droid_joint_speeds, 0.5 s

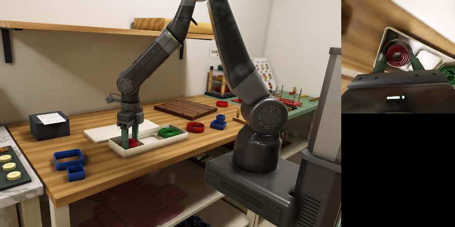R joints -48 39 100 0 42 18, 399 277 892, 0 0 -100, 49 -87 0, 63. Torso joints 471. Base. Camera -310 741 1270, 70 -65 -30, -66 -75 6

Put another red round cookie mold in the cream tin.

[0.01, -0.09, -0.02, 0.00, 0.11, -0.01, 0.27, 0.000, 0.000, 0.000, 0.000]
